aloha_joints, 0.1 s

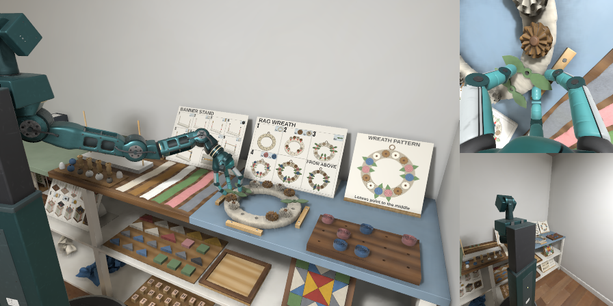R joints 59 63 38 -42 -62 -127, 343 -629 906, -7 -27 -96, 25 93 -28, 45, tips 0 -47 153, 22 13 155, -18 10 154. Torso joints 586. Base. Camera -779 -886 1535, 90 21 -38, 22 -97 0
[1.035, 1.097, 0.657, -0.738, -1.087, -2.220, 0.30, 0.000, -0.047, 0.153, 0.022, 0.013, 0.155, -0.018, 0.010, 0.154, 0.586, 0.000, 0.000, 0.000]

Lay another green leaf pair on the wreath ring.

[1.035, 1.096, 0.659, -0.738, -1.089, -2.221, 0.20, 0.000, -0.047, 0.153, 0.017, 0.010, 0.154, -0.013, 0.008, 0.152, 0.586, 0.000, 0.000, 0.000]
